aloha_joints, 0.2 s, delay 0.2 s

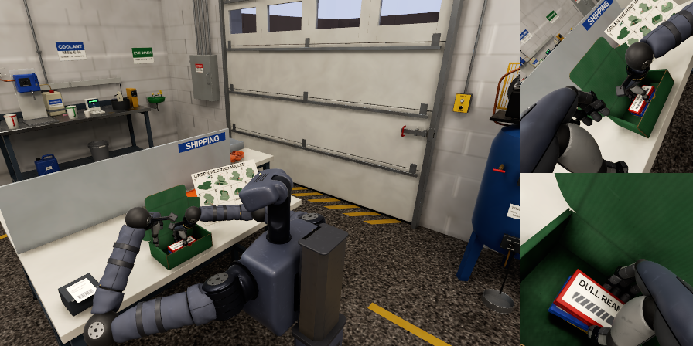R joints 77 14 -76 74 43 -77 61, 673 -20 848, 0 2 -100, 100 -3 0, 48, tips 16 17 124, 21 80 126, 4 80 125, -13 79 121, -28 76 110. L joints 71 55 -31 121 84 -84 19, 482 184 1085, 20 -16 -97, -74 62 -26, 66, tips 15 -6 124, 21 -87 125, 4 -87 125, -13 -88 122, -27 -89 109. Torso joints 581. Base. Camera -480 651 1739, 63 -68 -38, -74 -67 -2
[1.242, 0.958, -0.543, 2.105, 1.466, -1.462, 0.328, 0.69, 0.015, -0.006, 0.124, 0.021, -0.087, 0.125, 0.004, -0.087, 0.125, -0.013, -0.088, 0.122, -0.027, -0.089, 0.109, 1.342, 0.244, -1.323, 1.295, 0.754, -1.347, 1.072, 0.50, 0.016, 0.017, 0.124, 0.021, 0.080, 0.126, 0.004, 0.080, 0.125, -0.013, 0.079, 0.121, -0.028, 0.076, 0.110, 0.581, 0.000, 0.000, 0.000]

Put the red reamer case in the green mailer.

[1.242, 0.959, -0.543, 2.105, 1.467, -1.462, 0.328, 0.52, 0.015, -0.015, 0.124, 0.021, -0.078, 0.125, 0.004, -0.078, 0.125, -0.013, -0.079, 0.122, -0.027, -0.079, 0.109, 1.342, 0.243, -1.324, 1.295, 0.753, -1.348, 1.072, 0.55, 0.016, 0.014, 0.124, 0.021, 0.083, 0.126, 0.004, 0.083, 0.125, -0.013, 0.082, 0.121, -0.028, 0.080, 0.110, 0.581, 0.000, 0.000, 0.000]
